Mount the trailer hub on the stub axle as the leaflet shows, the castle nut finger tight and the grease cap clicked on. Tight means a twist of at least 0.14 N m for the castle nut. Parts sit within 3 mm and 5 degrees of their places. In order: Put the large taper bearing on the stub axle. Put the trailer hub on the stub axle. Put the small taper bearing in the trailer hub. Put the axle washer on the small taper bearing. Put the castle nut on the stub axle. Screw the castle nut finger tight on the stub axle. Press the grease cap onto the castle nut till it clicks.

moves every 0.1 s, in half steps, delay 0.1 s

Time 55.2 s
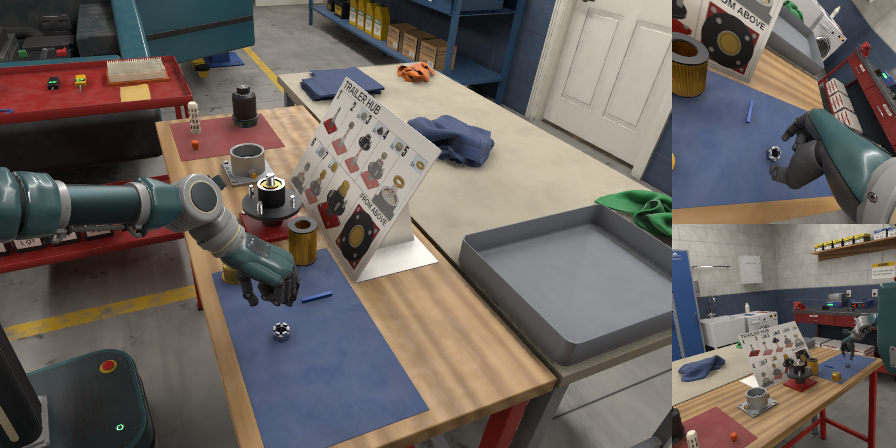C535 R480643394500600500600500505026t515518624i515575625m506543574r490540566l479539560e398559341

hold
hold
hold
hold
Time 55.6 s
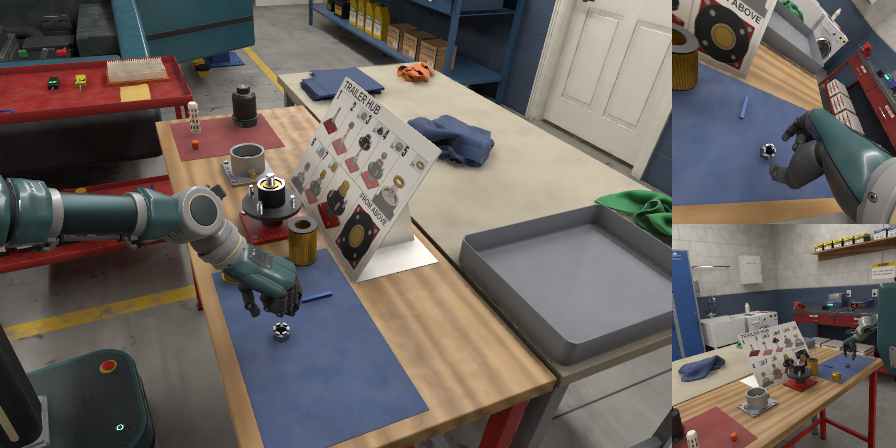C535 R481643392501600500600499505026t515518624i515575625m506543574r490540566l479539560e397559341

hold
R504512502498500501500
R511526505
R511534505
R508536504
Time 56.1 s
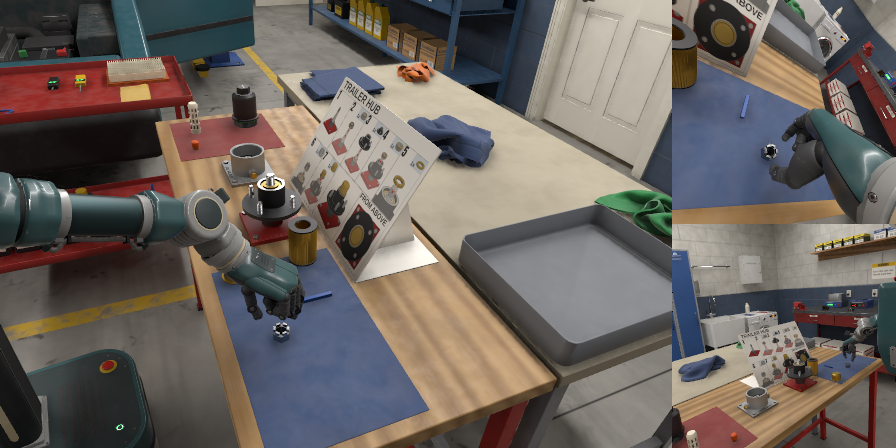C535 R482647393500600500600500506026t515518624i515575625m506543574r490540566l479539560e402559343

R503534500500502500500
R500530500t500502500i500497500
R498524501t500508500i500492500
R498516501t500511500i500488500
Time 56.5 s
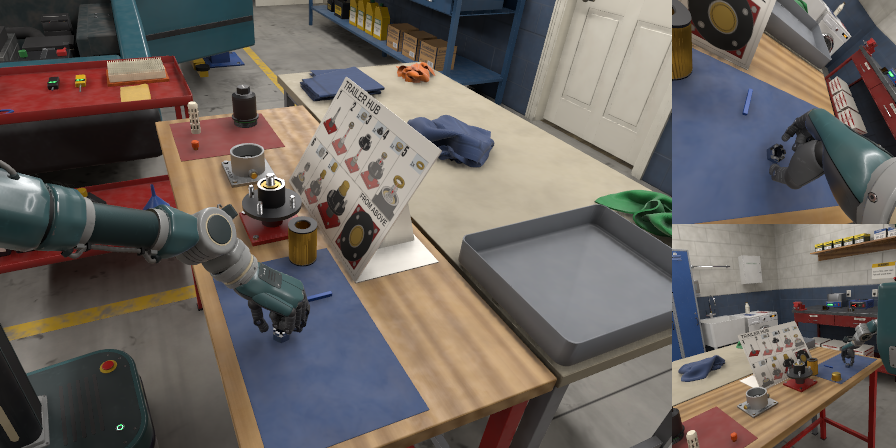C535 R483654393499600500600501505024t515520624i515574625m506543574r490540566l479539560e406560346

Rt500510500i501490500
Rt500501500i500497499r500500499
Rt501507498i502492497m500500498r500501498l500500498
Rt501513496i502485495m500500497r500500497
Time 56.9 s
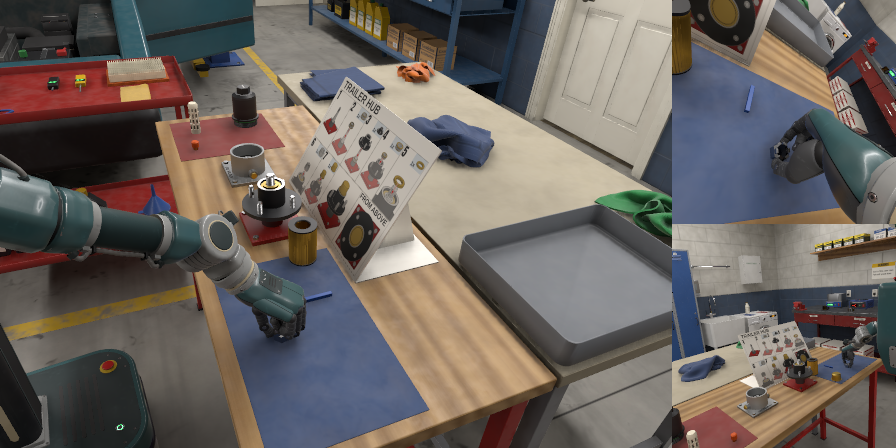C535 R484656393500600500600500505013t515526624i515566625m506543574r490540566l479539559e407560346

Rt501516496i502485496m500500497r500500497l501500497
Rm500500497r500500497
Rm500500497r500500497l501501498
Rt502515496m500500497r500500497l500500498
